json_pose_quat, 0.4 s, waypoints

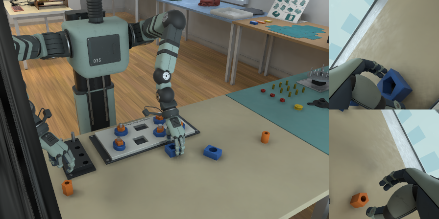R 580 -317 108, 0 0 -100, 81 58 0, 46, tips 12 10 105, 20 68 106, 5 68 105, -9 33 55. L 572 89 25, 0 0 -100, -100 4 0, 64, tips 13 -1 105, 20 -78 106, 5 -77 106, -8 -34 55. Base. Camera 1344 -406 698, -75 44 -49, 50 87 1
{"right": {"position": [0.580, -0.317, 0.108], "rotation": [0.002, -0.458, -0.889, 0.000], "gripper": 0.046, "thumb": [0.012, 0.010, 0.105], "index": [0.020, 0.068, 0.106], "middle": [0.005, 0.068, 0.105], "ring": [-0.009, 0.033, 0.055]}, "left": {"position": [0.572, 0.089, 0.025], "rotation": [0.001, -0.694, 0.720, 0.000], "gripper": 0.064, "thumb": [0.013, -0.001, 0.105], "index": [0.020, -0.078, 0.106], "middle": [0.005, -0.077, 0.106], "ring": [-0.008, -0.034, 0.055]}, "base": [0.000, 0.000, 0.000]}

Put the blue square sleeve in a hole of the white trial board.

{"right": {"position": [0.587, -0.313, 0.083], "rotation": [-0.002, -0.415, -0.910, -0.001], "ring": [-0.009, 0.034, 0.055]}, "left": {"position": [0.572, 0.089, 0.026], "thumb": [0.013, -0.002, 0.105]}}
